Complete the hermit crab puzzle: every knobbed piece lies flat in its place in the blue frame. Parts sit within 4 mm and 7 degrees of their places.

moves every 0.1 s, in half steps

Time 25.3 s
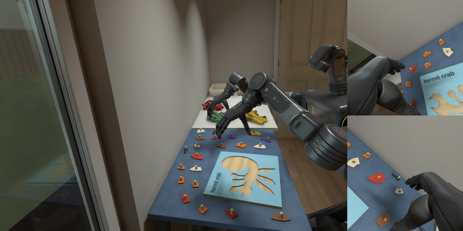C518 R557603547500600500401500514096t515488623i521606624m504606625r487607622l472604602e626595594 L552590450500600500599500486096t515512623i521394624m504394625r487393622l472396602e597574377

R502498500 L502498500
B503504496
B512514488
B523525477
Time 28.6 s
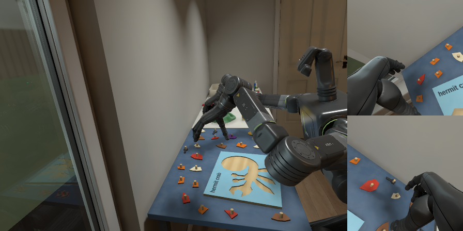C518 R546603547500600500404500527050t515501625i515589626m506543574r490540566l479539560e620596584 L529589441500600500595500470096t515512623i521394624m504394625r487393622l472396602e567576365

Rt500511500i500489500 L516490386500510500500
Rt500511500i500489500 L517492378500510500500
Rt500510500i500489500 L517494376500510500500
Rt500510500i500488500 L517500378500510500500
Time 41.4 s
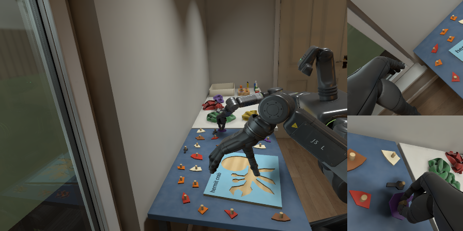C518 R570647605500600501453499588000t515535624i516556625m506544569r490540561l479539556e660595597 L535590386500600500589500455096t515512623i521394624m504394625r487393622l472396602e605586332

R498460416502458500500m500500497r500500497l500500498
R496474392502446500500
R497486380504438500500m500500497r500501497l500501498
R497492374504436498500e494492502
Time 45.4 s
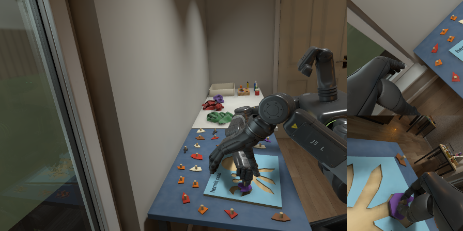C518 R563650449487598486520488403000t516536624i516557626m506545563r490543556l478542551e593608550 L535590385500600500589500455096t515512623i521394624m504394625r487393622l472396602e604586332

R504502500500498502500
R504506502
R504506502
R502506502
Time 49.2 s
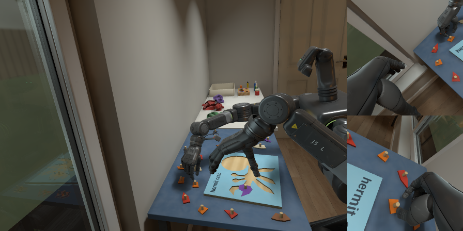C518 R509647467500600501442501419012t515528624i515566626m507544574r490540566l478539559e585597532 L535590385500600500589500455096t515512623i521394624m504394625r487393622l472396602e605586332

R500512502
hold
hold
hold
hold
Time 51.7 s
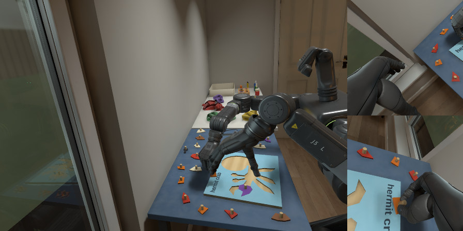C518 R533641463507600501426506433000t515535624i518556625m507544566r490541558l479541553e589587545 L535590385500600500589500455096t515512623i521394624m504394625r487393622l472396602e605586332

R610498484500528488500m500500497l500501498e512468522
R612502484500528488500m500501498r500501499
R610506484500528488500
R596506488498524490500
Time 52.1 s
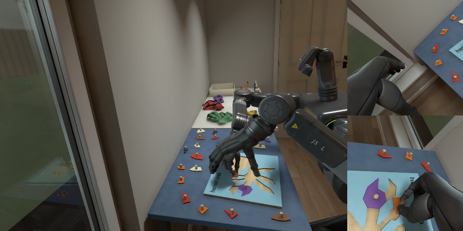C518 R556642460514599499415512449001t515535624i518556625m507545563r490542557l478541551e591582549 L535590385500600500589500455096t515512623i521394624m504394625r487393622l472396602e605586332

R580506492498520492500t503514496r499501499
R558508493498516494500e498494496
R538512495500510496500
R520528498500504496500
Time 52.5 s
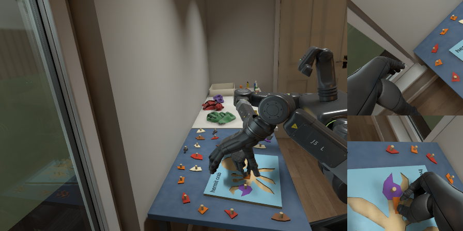C518 R567645458517598497411514457001t516535624i518556625m507545563r490542556l478541551e591581549 L535590385500600500589500455096t515512623i521394624m504394625r487393622l472396602e604586332

R510542500
R506530500
R504510500
hold
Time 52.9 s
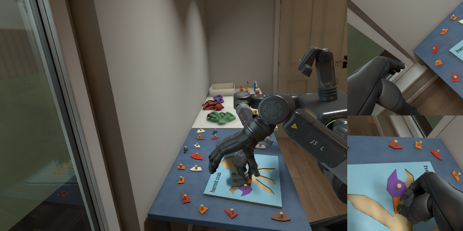C518 R568651458518598496411515457001t516535624i518556625m507545563r490542556l478541551e590585549 L535590385500600500589500455096t515512623i521394624m504394625r487393622l472396602e604586332

hold
R502500502504504504500
R500502502506508508500
R502504500504506506500
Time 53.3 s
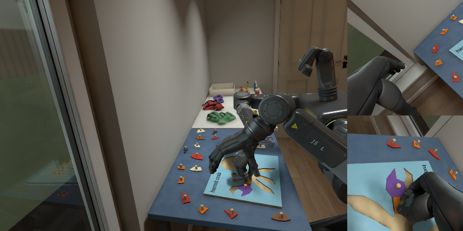C518 R567651458515599498409513461001t516535624i518556625m507545563r490542556l478541551e590585547 L535590385500600500589500455096t515512623i521394624m504394625r487393622l472396602e605586332

R502506500
R500506502
R496502502500500502500
R500500502502500510500t503515495i501486495r500501499
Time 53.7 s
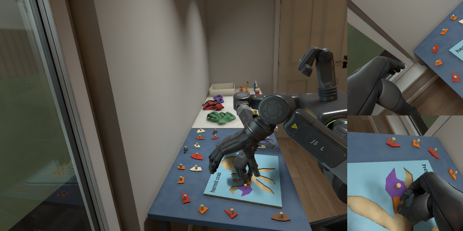C518 R567652458513599499409512461001t516534624i518556625m507545563r490542556l478541551e590586547 L535590385500600500589500455096t515512623i521394624m504394625r487393622l472396602e604586332

R506502500504500518500
R510504500505500524500
R510506500506500522500
R508504500504500514500e494496486
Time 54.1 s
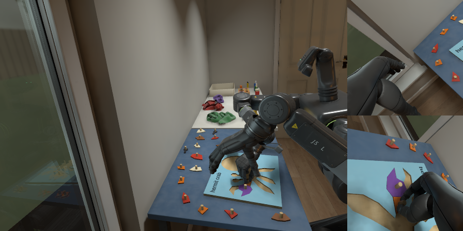C518 R568654458498600502408499461001t516535624i517556626m507545563r490543556l478541551e589586545 L535590385500600500589500455096t515512623i521394624m504394625r487393622l472396602e604586332

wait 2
Rt502511496i501489496
R502500502t500504499i500496499
Rt500499500i500501500
Rt500499500
R502496502t500498500i500502500
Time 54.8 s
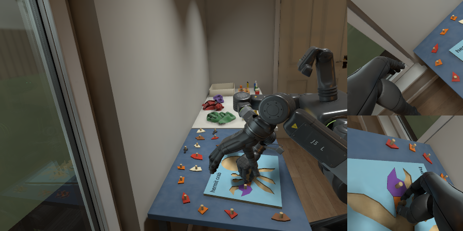C518 R568654458497600503408499461004t516533624i516558626m507545563r490543556l478541551e588586544 L535590385500600500589500455096t515512623i521394624m504394625r487393622l472396602e604586332

R502490502t500498500i500502500
R502480500t500495500i499507500m500500502r500499501l500499501
R502474502t500495500i499508500m500499505r500499502l501498503
R496464506500498500500t499497500m500499503r500498506l501498505
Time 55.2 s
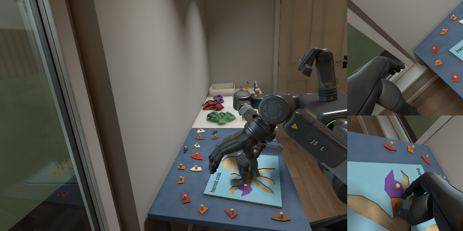C518 R568650458497600503408499461012t516528624i516565626m507544567r490542558l478540553e589584544 L535590385500600500589500455096t515512623i521394624m504394625r487393622l472396602e604586332

R484458514500494500500i499502499m500498505r500499504
R463468529498488500500m500498504
R445482545498482500500m500499504r500498503l500500502e525486551
R431488559500476498500r500498503e531484559
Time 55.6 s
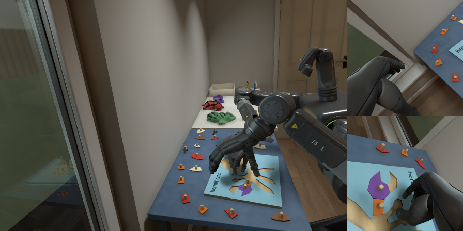C518 R558644465498600502412499452012t515527624i515566625m507542571r490540563l478539557e593580552 L535590385500600500589500455096t515512623i521394624m504394625r487393622l472396602e604586332

R421488564500472498500m499500502r500499503l500500502e531490555
R417490566498470500500m499501502e527496545
R417492566498470500500r500501501l501500502
R417494566500472500500r500501501
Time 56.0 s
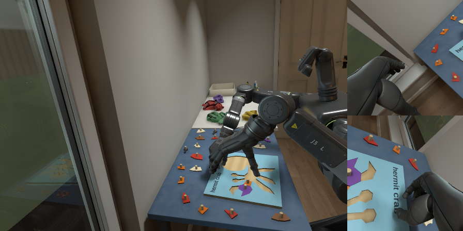C518 R540643479499600501425500434012t515527624i515566625m506543573r490540565l479539559e598578561 L535590385500600500589500455096t515512623i521394624m504394625r487393622l472396602e605586332

R417500566500472500500m500501501r500501501
R419504566500470500500
R419506566500470500500
R429508559500474500500
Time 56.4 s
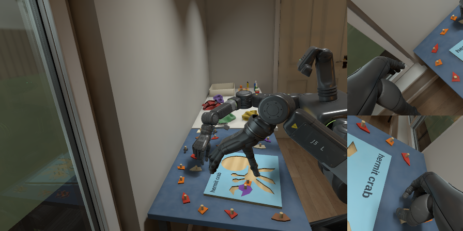C518 R522644493500600500440500420012t515527624i515566625m506543574r490540566l479539560e597587561 L535590385500600500589500455096t515512623i521394624m504394625r487393622l472396602e605586332

R441508549500478500500
R459508535502484500500
R476508521502490502500
R488512512500494502500
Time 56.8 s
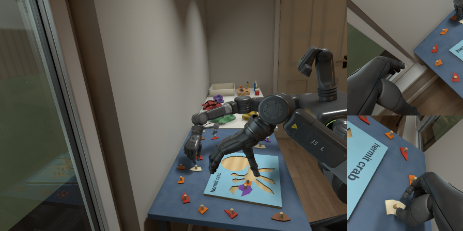C518 R514646500500600501448500414012t515527624i515566625m506543574r490540566l479539560e594593556 L535590385500600500589500455096t515512623i521394624m504394625r487393622l472396602e605586332

R496516508
R500512504
hold
hold
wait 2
